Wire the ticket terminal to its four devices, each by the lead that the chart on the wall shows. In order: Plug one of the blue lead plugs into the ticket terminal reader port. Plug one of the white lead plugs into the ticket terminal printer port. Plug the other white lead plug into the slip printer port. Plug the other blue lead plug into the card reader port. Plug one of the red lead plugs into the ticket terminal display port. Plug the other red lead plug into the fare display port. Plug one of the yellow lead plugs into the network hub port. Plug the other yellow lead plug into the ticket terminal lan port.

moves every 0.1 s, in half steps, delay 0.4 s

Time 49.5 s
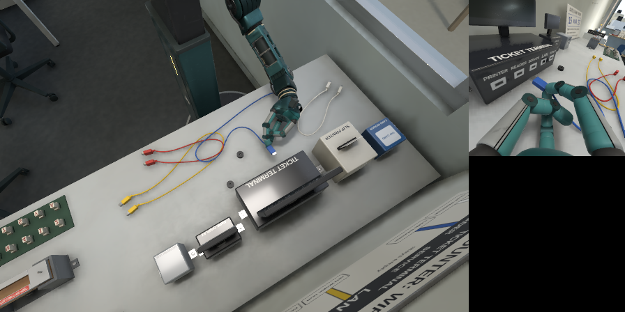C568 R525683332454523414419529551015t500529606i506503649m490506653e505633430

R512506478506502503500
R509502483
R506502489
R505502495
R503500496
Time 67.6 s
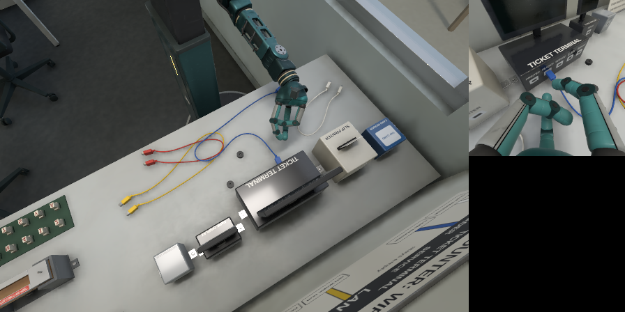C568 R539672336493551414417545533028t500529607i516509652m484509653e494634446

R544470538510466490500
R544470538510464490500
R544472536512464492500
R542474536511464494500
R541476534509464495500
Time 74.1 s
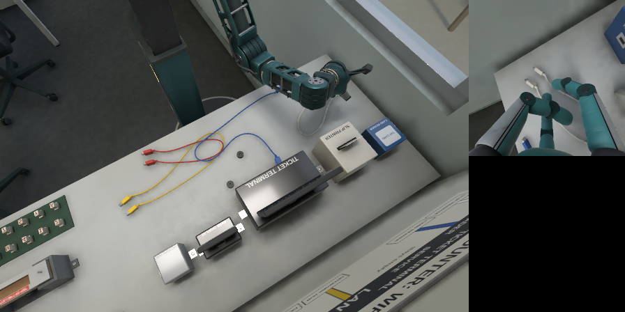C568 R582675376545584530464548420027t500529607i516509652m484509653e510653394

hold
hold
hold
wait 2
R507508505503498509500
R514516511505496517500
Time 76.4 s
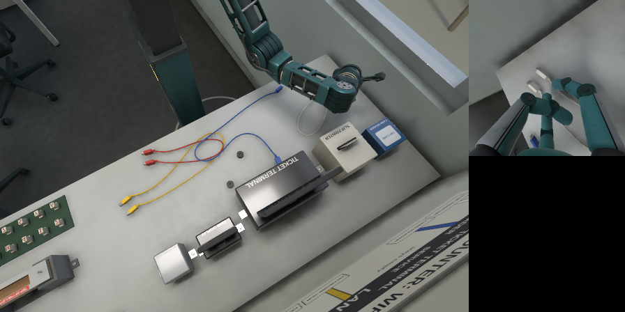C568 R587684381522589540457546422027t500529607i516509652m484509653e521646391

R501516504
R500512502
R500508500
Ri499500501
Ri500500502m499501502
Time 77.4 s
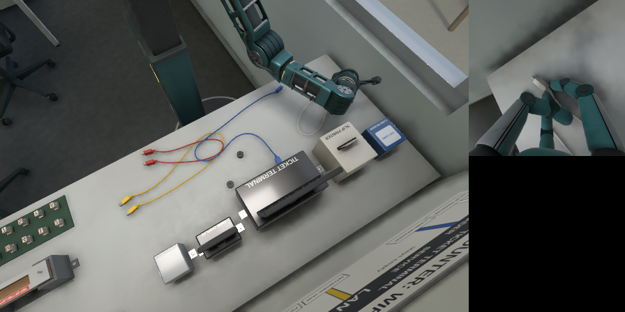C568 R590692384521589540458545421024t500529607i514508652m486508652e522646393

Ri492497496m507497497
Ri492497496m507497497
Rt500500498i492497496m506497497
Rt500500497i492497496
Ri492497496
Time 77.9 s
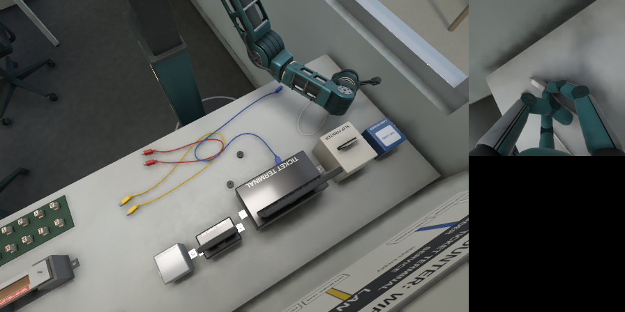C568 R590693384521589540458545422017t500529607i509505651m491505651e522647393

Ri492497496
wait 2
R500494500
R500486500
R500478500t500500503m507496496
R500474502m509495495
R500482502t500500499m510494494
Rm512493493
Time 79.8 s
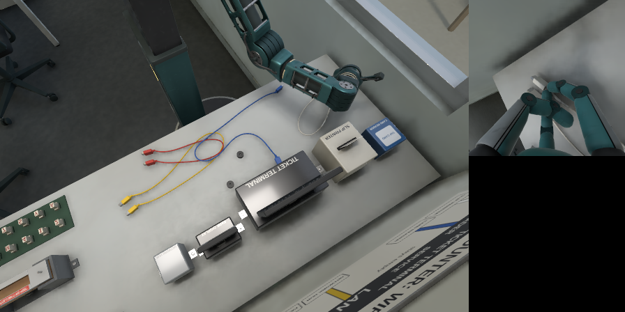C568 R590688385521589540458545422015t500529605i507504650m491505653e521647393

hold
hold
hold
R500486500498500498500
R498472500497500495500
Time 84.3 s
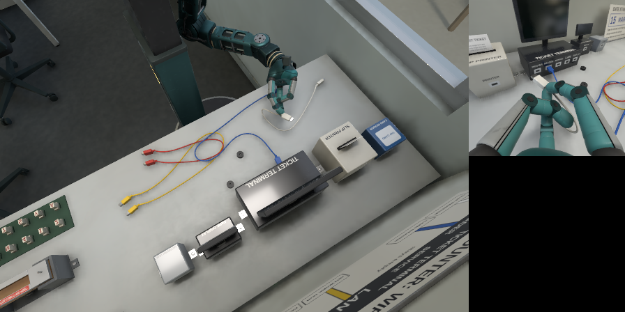C568 R534672352492528404412543520013t500529603i506504650m493504653e463663438

R508532465504514511500
R507524475505506507500
R504514487504502503500
R503508494
hold
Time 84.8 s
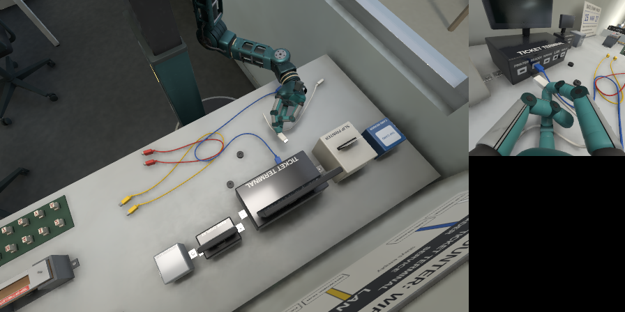C568 R534682340467529410414530542013t500529604i506504650m493504653e480665431

hold
hold
R508506489499502504500
R514510478499504508500
R517510475496506509500
R514508478497504508500
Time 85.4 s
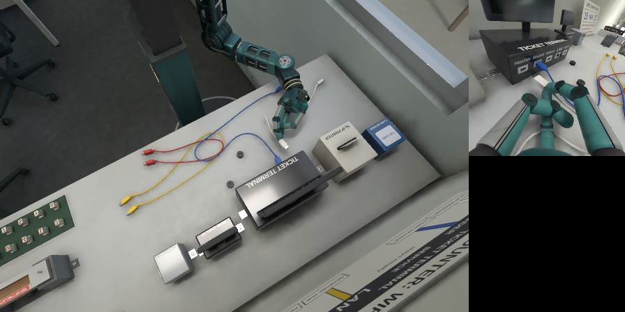C568 R534684338465530411414529543013t500529603i507504650m493504653e482665429

R511504484499502504500
R508500489
R503500492
hold
R500500498
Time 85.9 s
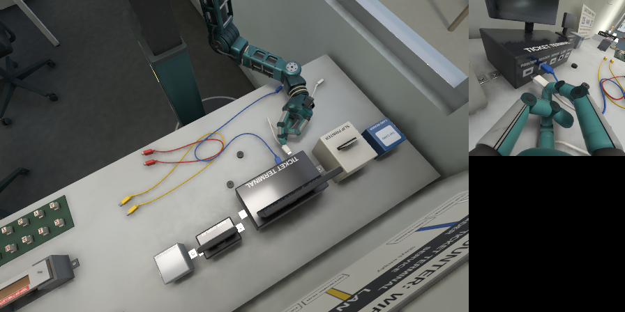C568 R538686333460525412414524545013t500529604i507504650m493504653e489665425

hold
hold
hold
R502500498
R503502496500502502500
R503502494
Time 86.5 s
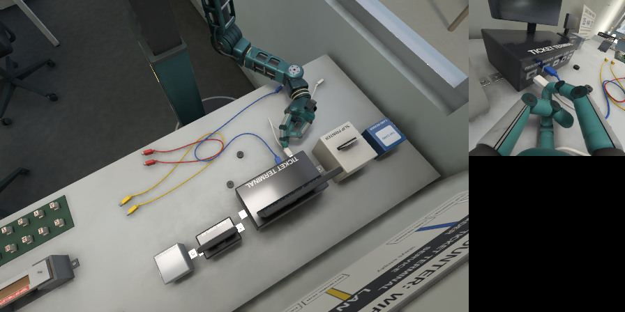C568 R538686331460526412414524546013t500529603i507504650m493504652e490665424

R503500494
R503500494
R506498491
R508498489
R508500487
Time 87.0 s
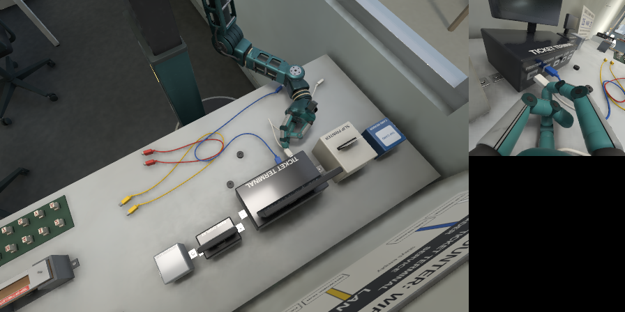C568 R539686331459525412414523546012t500529604i507504651m495503651e492665423

R508500487t500500501m502499497
R509498485m502499496
Rt500500502m503498496
Rt500500502m508495494
Rm514492492
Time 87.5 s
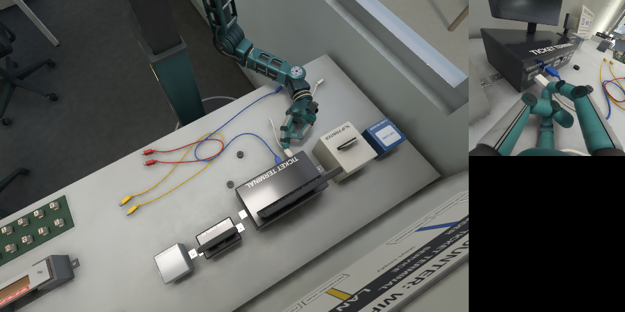C568 R539687330458525413415523547013t500529604i507504651m495503652e493665423

Rm513492494
hold
R503498492
R501496496
R498496500
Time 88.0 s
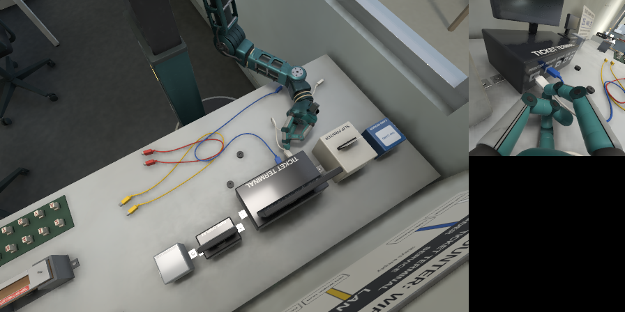C568 R540686330459525413415523547013t500529606i503502647m489506652e493664422

R497498504
R497500504500500500500t500500499
R497500504t500500499
Rt500500501
Rt500500501
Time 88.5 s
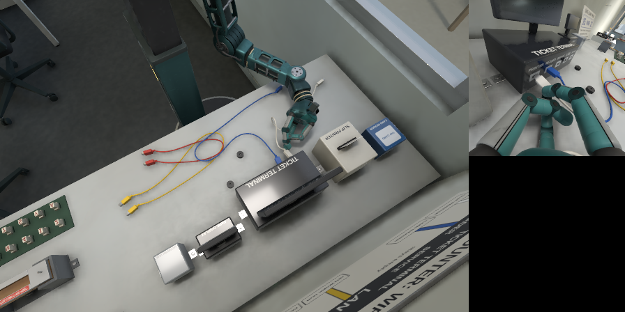C568 R539686330459525412414523547012t500529606i499500645m489506653e492665423

hold
Rt500500498
hold
Ri514508507m497502500
Ri514508507
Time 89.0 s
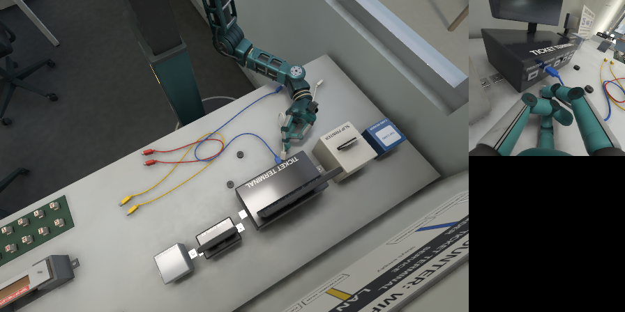C568 R539686330459525412415523547012t500529607i499499645m489506653e492665423

Ri514508508
Rt500500501i510506504
Rm498501499
Rt500500502m497502499
hold
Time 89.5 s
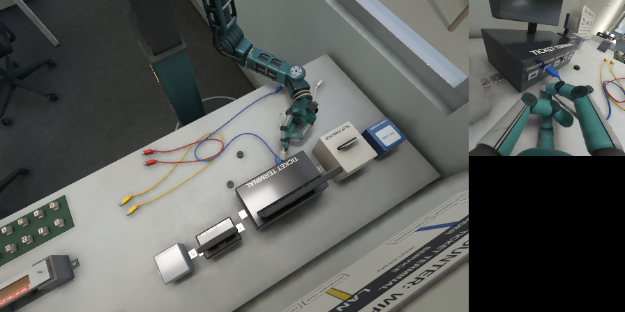C568 R539686331459525412415523547020t500529604i509505650m487507653e492665423

Rm495503501
Rt500500498m494503502
Rm494504503
Rm494504504
Rm495503504
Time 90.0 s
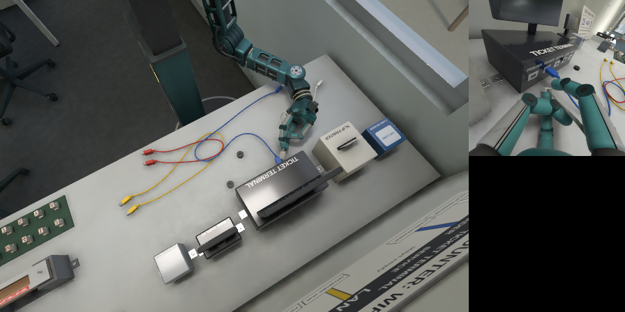C568 R539686330459526412415523547025t500529607i515509652m487508651e492665423

Rm498501502
R500502500500500498500t500500501m502499500
R496502497504500491500m506497496
R496502497506500491500t500500502m505497497
hold
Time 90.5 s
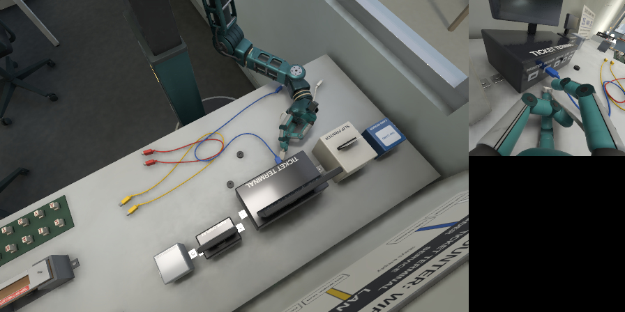C568 R539686330459526412415523547028t500529604i515509652m482510655e492665423

R500498500
hold
hold
R500500500500500498500
R498500498503500492500
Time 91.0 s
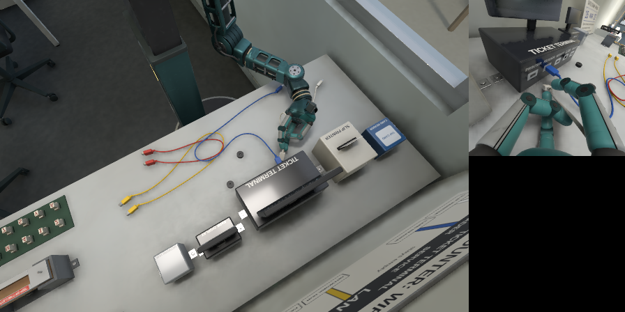C568 R539686330460530413416525547024t500530606i515509652m488507652e491665424

R497500495509500485500
R495500493512500480500
R493500493514500478500
R493500495512500480500
R495500495509500483500
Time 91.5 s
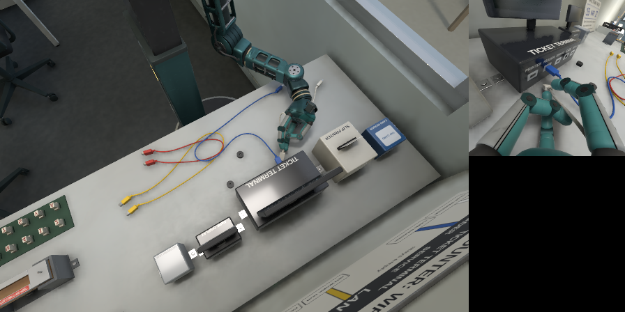C568 R538687330462535414417529548024t500530607i515509652m488507652e491665424

hold
R500500500
R500500500
R500500500500500498500
hold
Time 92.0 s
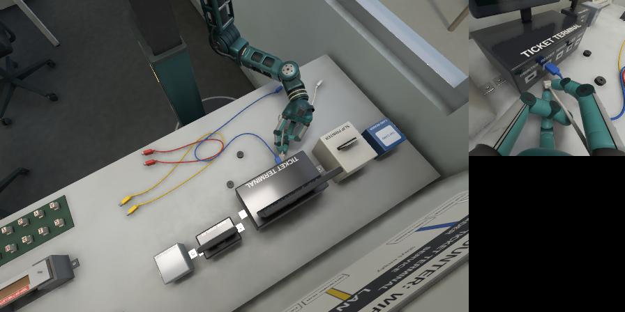C568 R537687328469548418422537551024t500529607i515509652m488507652e489665424

hold
Ri490494498m512493494
Ri486492493m514492492
Ri485492493
Ri489494493
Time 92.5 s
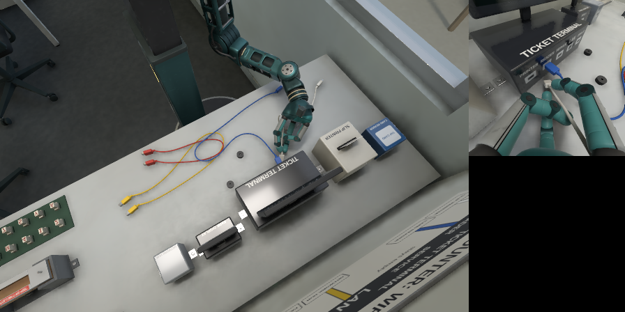C568 R537687328469549418423537551024t500530607i515509652m488507652e489665424

hold
hold
hold
hold
Rt500500498
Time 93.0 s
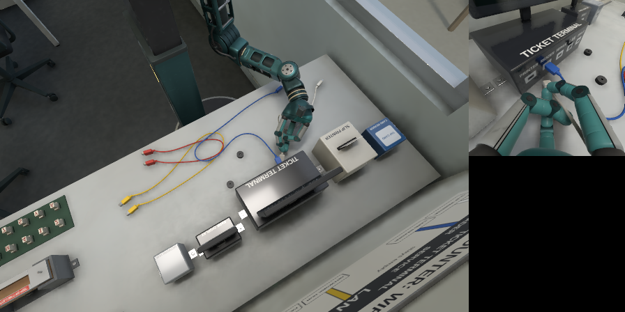C568 R537687328469549418423537551012t500529607i508504650m497502648e489665424

Rt500499497
hold
hold
Ri499500501m499501503
Rt500501501i508504502m488507505
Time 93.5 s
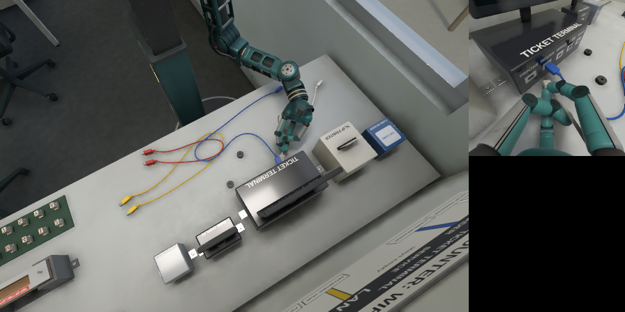C568 R537687328469549418423537551011t500529605i508504650m497502648e489665424

Rt500501502
Rt500501502
Rt500500502
Rt500500501
Rt500500498
hold
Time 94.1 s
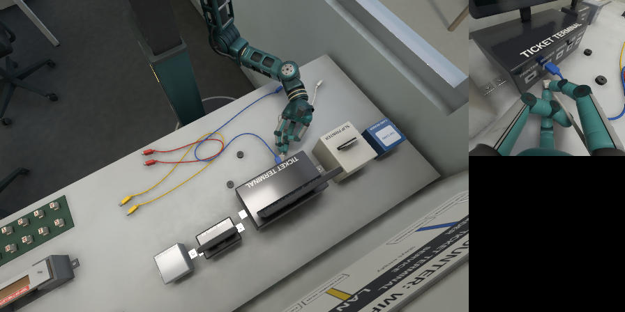C568 R537687328469549418423537551023t500529605i514508652m487507652e489665424

hold
R498500498503506492500
R497502493507514485500
R496502489509520481500t500500501
R496502489510520479500t500500502
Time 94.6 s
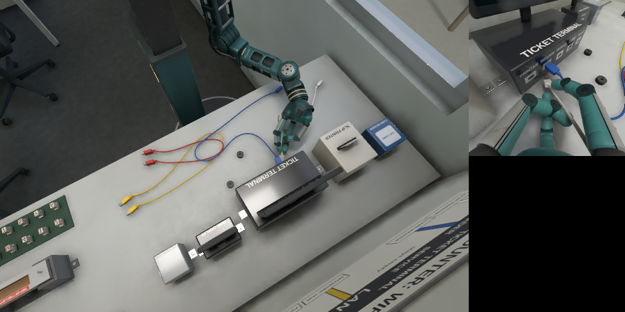C568 R537687328469549418423537551027t500529604i515509652m485509653e489665424

R495500491507518481500t500500502
R497500493507516485500
R499502496504510491500t500500501
R498502498503504496500
hold
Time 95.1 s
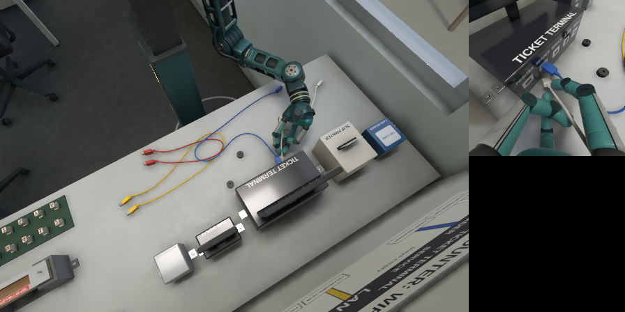C568 R536688326466559426437544564027t500530605i515509652m485509653e493664421

R500498500
hold
hold
hold
R500502498
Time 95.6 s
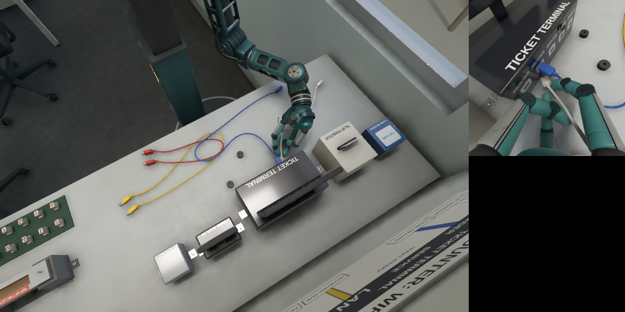C568 R536688326465563431444545569027t500530607i515509652m485509653e494664419

R501502494
R501502492
R501502492
R501502496
hold
hold
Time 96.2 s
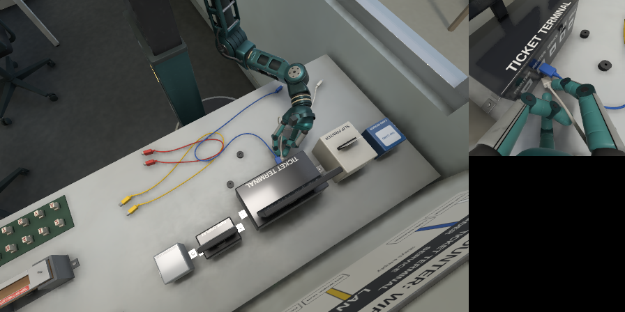C568 R536688325465563430444545569027t500530607i515509652m485509653e495664419

Ri491495500m508495500
Ri486492494m515491493
Ri485491492m516491491
Ri484491490m514492491
Ri484491489m516491489
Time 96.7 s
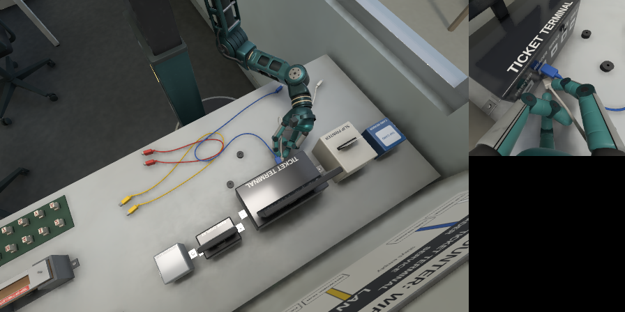C568 R536689324465563430444545569025t500530607i514508652m486508653e495664418

hold
Rt500500499
Rt500499497
Rt500499498
hold
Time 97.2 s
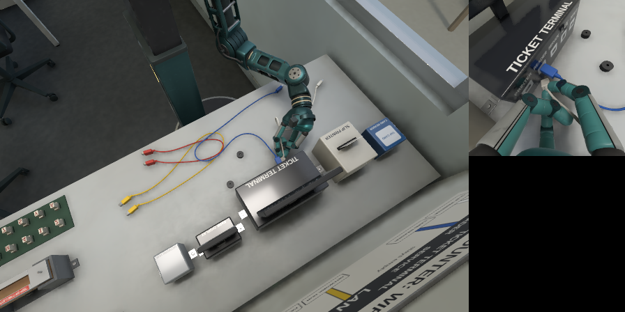C568 R536689324465563431444545569016t500530607i509505651m493504650e495664419

hold
R503498509499500494500
R505494517498498487500
R506492523500494480500
R505492527499492471500t500501503
R505494527500492467500t500501502
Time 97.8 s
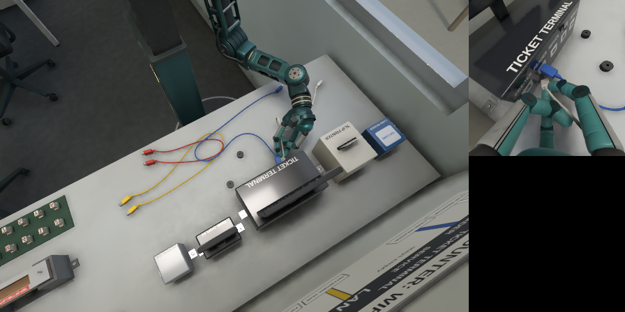C568 R536689324465563431444546569015t500529604i509505651m493504650e495664419

R505494527500492465500t500500499m515491489
R505496527500490465500
R505496529498490465500
R506498536501494472500
R507502540504496480500
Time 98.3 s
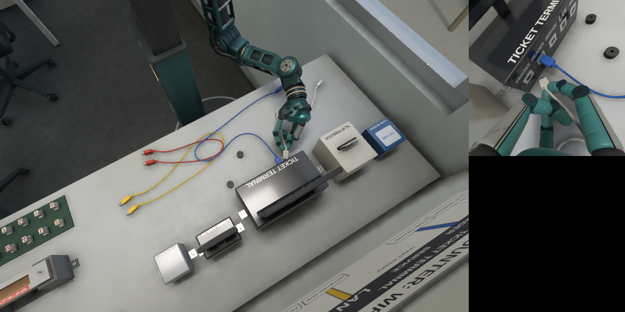C568 R538687331485569429453558566015t500530606i509505651m493504650e486665426

R507510538510496488500
R505516531519494493500
R502516523523494494500
R501514514521496496500
R500512510515498497500
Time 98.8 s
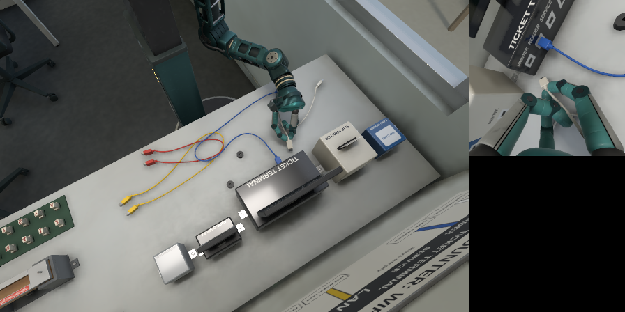C568 R541687341508571430465568564015t500529604i509505650m493504650e478665433

R499512506509498497500
hold
R500504500502500500500
hold
R500500500
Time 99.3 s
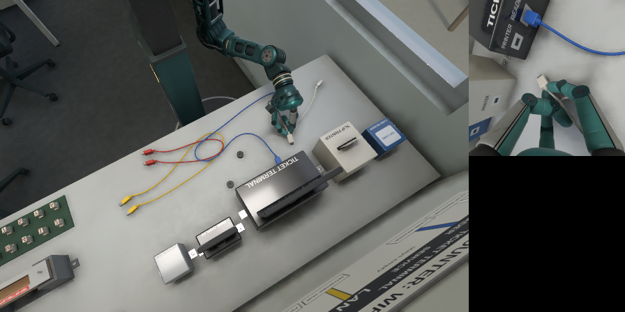C568 R542691346514581443465558574014t500529604i509505650m493504650e477665434

Rt500500501i501501498m497502499
Ri508504499m492504499
Rt500500502
Ri508505499m491505500
Ri504503502m494504503
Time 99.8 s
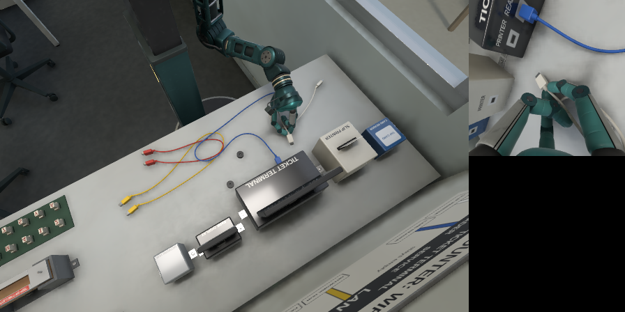C568 R542692346514582444465557574014t500529604i509505650m493504650e477665433

Rt500500498i501501503m497501503
Ri498499503m500500503
Ri498499502
hold
hold
